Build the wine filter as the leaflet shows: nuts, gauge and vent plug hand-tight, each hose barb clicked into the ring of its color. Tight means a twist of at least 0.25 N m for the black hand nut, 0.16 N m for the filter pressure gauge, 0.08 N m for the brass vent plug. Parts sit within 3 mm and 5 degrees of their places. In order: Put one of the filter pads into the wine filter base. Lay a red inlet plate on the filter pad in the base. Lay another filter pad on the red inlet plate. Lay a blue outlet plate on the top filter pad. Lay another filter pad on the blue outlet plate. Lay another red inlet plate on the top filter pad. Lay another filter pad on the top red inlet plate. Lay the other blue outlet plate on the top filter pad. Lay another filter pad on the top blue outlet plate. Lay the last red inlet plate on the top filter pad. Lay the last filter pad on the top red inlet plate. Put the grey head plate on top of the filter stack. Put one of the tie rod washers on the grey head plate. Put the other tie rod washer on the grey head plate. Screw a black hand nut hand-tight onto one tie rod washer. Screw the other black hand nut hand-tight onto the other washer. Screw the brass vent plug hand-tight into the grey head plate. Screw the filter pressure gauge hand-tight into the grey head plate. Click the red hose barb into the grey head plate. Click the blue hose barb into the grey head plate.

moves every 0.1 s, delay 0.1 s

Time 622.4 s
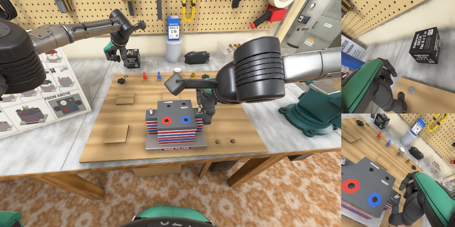C548 R522571314501600504494496600024t517519607i517572608m506543572r490541562l478540557e607509271 L442582400498600502575503434025t516482609i517428607m506457574r490460566l479461559e430526302 E503544

Rr500500502 Lt500500499i500501500m501500500r500501500l500500501
Lt500498499i500503500m500500499r500500499l501500500
Rr500499501l500499501 Lt501495499i501505499m500500497r500500497l500500498
Rr500499501 Lt501499500i500498500m500500501r500500501l500501500
L500502500l500500501
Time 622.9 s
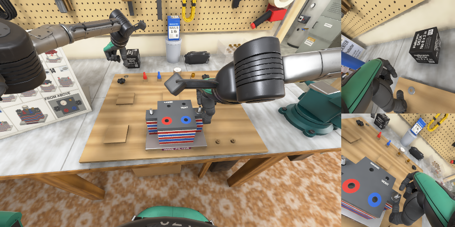C548 R522571314501600504494496600021t517522607i517572608m506543574r490541565l479540559e607509271 L442582400498600502575503434019t516478606i517431607m506456572r490460565l479461559e429526302 E503544

L500516500i499496501r500500502
L500530500
L500530500
L501521500
L501510500
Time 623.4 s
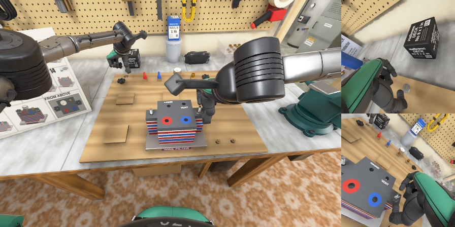C548 R522571314501600504494496600021t517522607i517572608m506543574r490540566l478539559e607509271 L442591400498600502575503434021t517478606i517428607m506456574r490460566l479461560e430531303 E503544

hold
hold
hold
hold
R501492500 L501504498
R502486503 L503509496
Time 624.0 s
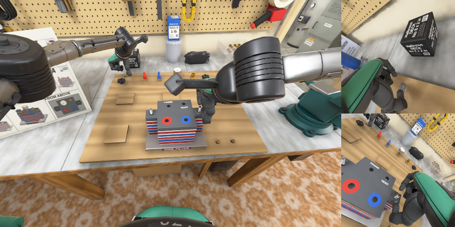C548 R522571314501600504494496600021t517522607i517572608m506543574r490540566l478539559e607509271 L442594400498600502575503434021t517478606i517428607m506456574r490460566l479461560e430532303 E503544

R509486514 L503512496
R518491527 L501511498
R525495536 L500507500
R528497541499500501500
R529498543 L500501500
